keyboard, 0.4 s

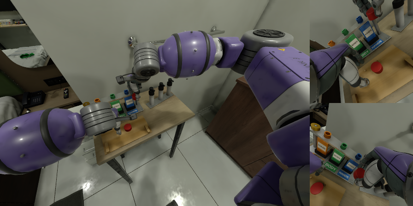R -90 312 366, 0 100 0, -51 0 86, 29, tips 15 25 124, 24 68 125, 7 69 125, -10 41 62. L -166 404 256, 0 100 0, 40 0 -92, 47, tips 15 -16 124, 24 -78 125, 6 -78 125, -10 -40 66. Base. Head -29 45. Camera 455, 0 70 71, 100 0 0

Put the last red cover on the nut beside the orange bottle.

R> a15 r6 w60 e1 x15 ring 0 1 -3 L> d27 w15 q1
